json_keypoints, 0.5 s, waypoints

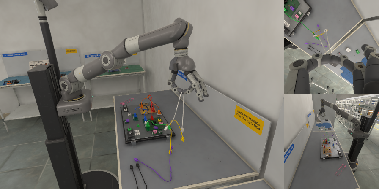R 635 -475 437, 5 -6 -100, 65 -75 8, 0, tips 0 -13 158, 30 94 176, 0 6 160, -30 94 176. Base. Camera 302 -1188 739, 18 92 -36, 98 -21 -6
{"arm": {"points": [629.8, -467.9, 556.2, 628.9, -467.5, 435.8, 642.0, -482.6, 437.3], "thumb": [0.0, -12.8, 158.1], "index": [30.3, 94.4, 176.3], "middle": [0.0, 5.7, 160.1], "ring": [-30.3, 94.3, 176.3]}, "base": [0.0, 0.0, 0.000]}

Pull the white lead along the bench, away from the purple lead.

{"arm": {"points": [627.8, -472.2, 554.8, 626.7, -471.7, 434.3, 639.7, -486.8, 435.8], "thumb": [0.0, -6.8, 154.6], "index": [30.3, 94.0, 176.5], "middle": [0.0, -3.8, 154.8], "ring": [-30.3, 95.2, 175.9]}}
